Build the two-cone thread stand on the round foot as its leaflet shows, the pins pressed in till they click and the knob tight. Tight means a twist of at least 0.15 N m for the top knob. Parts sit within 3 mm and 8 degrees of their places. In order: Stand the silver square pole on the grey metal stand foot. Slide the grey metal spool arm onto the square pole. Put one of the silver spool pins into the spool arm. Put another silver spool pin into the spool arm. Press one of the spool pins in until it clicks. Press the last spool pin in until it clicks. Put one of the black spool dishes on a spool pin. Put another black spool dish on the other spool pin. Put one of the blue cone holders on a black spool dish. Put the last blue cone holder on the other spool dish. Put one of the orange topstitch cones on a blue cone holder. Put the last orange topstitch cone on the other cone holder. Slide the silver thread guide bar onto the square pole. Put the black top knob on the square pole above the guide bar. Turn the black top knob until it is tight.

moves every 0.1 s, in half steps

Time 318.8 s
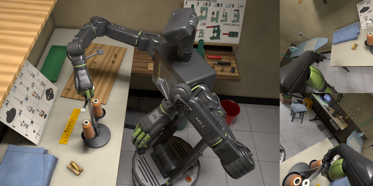C549 R450740454500600501523501403016t516531624i523558624m506567626r490541563l479539557e454709548 L517718385500600501589499546096t515512623i521394624m504394625r487393622l472396602e590705352

R502494501497598501500t500511497m500489496r500500497l501500497e523452532
R504494502497592501500
R501494503497592501500t500512497i499497499m499489496r500500497l500500498
R502494501498592499500l500500498e510446469
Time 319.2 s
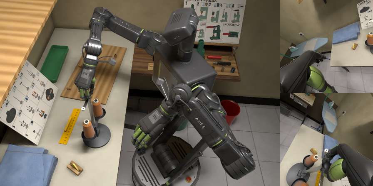C549 R450740454500600500461500408016t516531624i523557624m507567626r491541560l480539555e458699551 L517718385500600501589499546096t515512623i521394624m504394625r487393622l472396602e590705352

R502494501498596499500
R502492501500604500500r500500498
R503492499499582502500t500505499i500499500m500495499r500500499
R502494501499544502500t500499500i500501500m500499500r500500501l500500501
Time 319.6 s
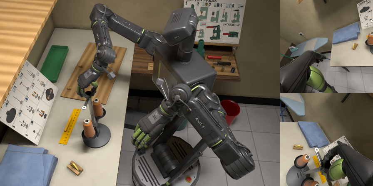C549 R450740453500600500408500461015t516532624i523556624m506568626r491540558l479539553e459688539 L517718385500600501589499546096t515512623i521394624m504394625r487393622l472396602e590705352

R503494503500512500500t500496500i500503500m500502499
R504496506500492500500t500495500i500505500m500503499e502498505
R501498507500460500500t500491500i500512501m500507499r500500502l500500502e500514533
R500500504503422499500i501513501r500500503
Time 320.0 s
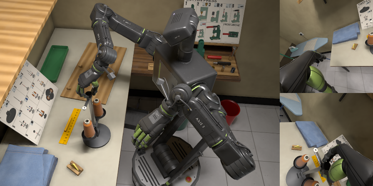C549 R450740453499600500408500460023t516528624i523560624m506571626r491540559l479539554e460689541 L517718385500600501589499546096t515512623i521394624m504394625r487393622l472396602e590705352

R500500504503404499500i501510501m500502500r499500504
R498500504500402500500t499498500m500498499r499500504l500500502
R499500502498406499500r500500502
R502500501500410500500m500498500r500500502l500500502
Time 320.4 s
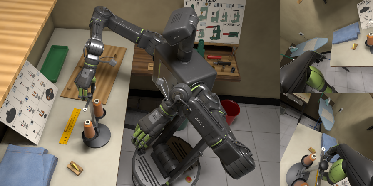C549 R450740454500600501462500407037t515521624i524572625m506573625r490540564l478539557e458700552 L517718385500600501589499546096t515512623i521394624m504394625r487393622l472396602e590705352

R502500501500408500500r500500502e477570487
R501500503501402498500l501500502e469584462
R501502503501394498500
R502500501500390500500
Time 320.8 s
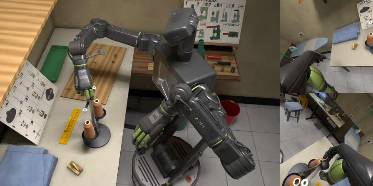C549 R450740454500600500535500406036t515521624i524572625m506572625r490540566l479539559e452714544 L517718385500600501589499546096t515512623i521394624m504394625r487393622l472396602e590705352

R502500501500390500500t500503500i500497500m500496500l500500501
R504500502500388500500t500505500i500496500m500495500
R504500500501392503500i500495500m500495500
R504498502501430503500t500504500i500495500m500495500
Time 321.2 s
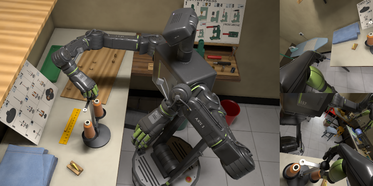C549 R450740453500600499593499462028t515525624i524568625m506568625r490540566l479539560e450717524 L517718385500600501589499546096t515512623i521394624m504394625r487393622l472396602e590705352

Rt500503500i500495500m500495500
Rt500499500i500495500m500499500
Ri500495500
R501498503500502500500t500503500i500499500m500498499
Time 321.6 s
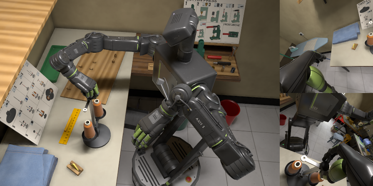C549 R450740454500600500596500472026t515524624i524563626m506566626r490540566l479539560e450717521 L517718385500600501589499546096t515512623i521394624m504394625r487393622l472396602e590705352

Rt500510498i500499499m500495498r500500498l500500499
Rt501511498r500500497l501500497
Rt500511498i499497499m500494498r500500497
Ri499496499r500500497l501501497
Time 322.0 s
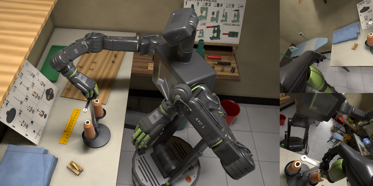C549 R450740453500600500596500471023t515526624i524564625m507565625r490540564l479539557e450717521 L517718385500600501589499546096t515512623i521394624m504394625r487393622l472396602e590705352

R502498505500504500500t500510498i499495499m499493498r500500497
R500498504499538502500t501511497r500500497l500500498e500496539
R501498503499580502500r500500497l500500498
R500498504499602502500t501513496m500493497l500500498
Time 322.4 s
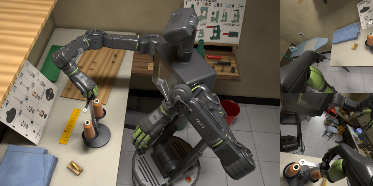C549 R450740453499600500584501445023t515526624i524563625m506565626r490540560l479540554e450717529 L517718385500600501589499546096t515512623i521394624m504394625r487393622l472396602e590705352

R499498506498610499500t501514496i499494498m500492497r500501497l500501498e513494596
R500496504498608499500l500501498
R501496503497606501500
R502496501497602501500r500501499l500501499e520464548
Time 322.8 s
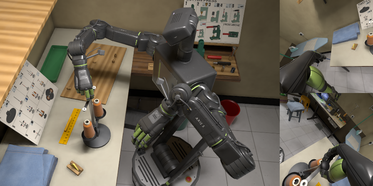C549 R450740454500600501518501402022t515527624i524563625m506565625r490541557l478541552e453714547 L517718385500600501589499546096t515512623i521394624m504394625r487393622l472396602e590705352

R503494499497596501500
R503494499497596501500
R502494501498598499500t502514497r499501499l500501499
R502494501498600499500
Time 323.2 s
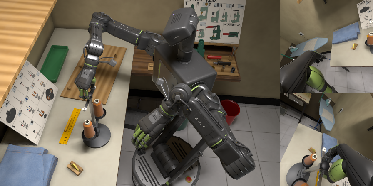C549 R450740454500600501448501415022t515527624i524563625m506565626r490542557l478542551e455705549 L517718385500600501589499546096t515512623i521394624m504394625r487393622l472396602e590705352

R503494499497604501500e499448440
R503494499499596502500t501509498i499497499m500494498
R502494501500560500500t500502500i500499500m500499500
R502494501500522500500t500498500i500501500m500501500
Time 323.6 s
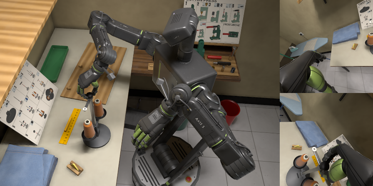C549 R450740453500600500407500463024t515526625i524563625m506566626r490542556l478542551e455697538 L517718385500600501589499546096t515512623i521394624m504394625r487393622l472396602e590705352

R501496503500498500500t500497500i500503500m500503500
R500498504500476500500t500495499i500507500m500507499r500499501l500499501
R500500504501438498500t500495500i500507500r500499504l501498504
R501500503501408498500t500498500i500505500m500503499l500499503
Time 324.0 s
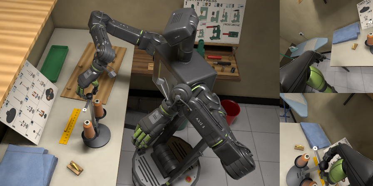C549 R450740453500600501417500444035t514521624i524570625m506572625r490541558l478541552e455700542 L517718385500600501589499546096t515512623i521394624m504394625r487393622l472396602e590705352

R500500504500398500500r500499507l501498505e503544556
R500500504500400500500t501501500l500500503
R499500502500404500500r500499505l500500503
R500500500500406500500r500500502l500500502
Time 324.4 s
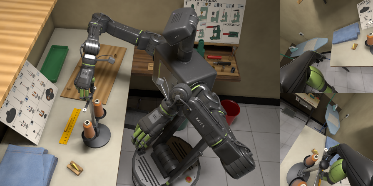C549 R450740453500600501477501403036t515521624i524572625m506572625r490540565l478540557e455709550 L517718385500600501589499546096t515512623i521394624m504394625r487393622l472396602e590705352

R502500501500402500500r500500501e483550470
R502500501500398500500
R501500503500394500500l501500501
R501500503500392500500
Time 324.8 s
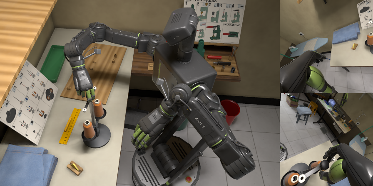C549 R450740453500600500550500413036t515521624i524572625m506572625r490540566l478540559e451717540 L517718385500600501589499546096t515512623i521394624m504394625r487393622l472396602e590705352

R504500502502390501500t500505500i500496500m500496500l501499501e489496403
R504500500502390501500
R504496502500416500500t500505500i500496500m500496500
Rt500504500i500496500m500496500
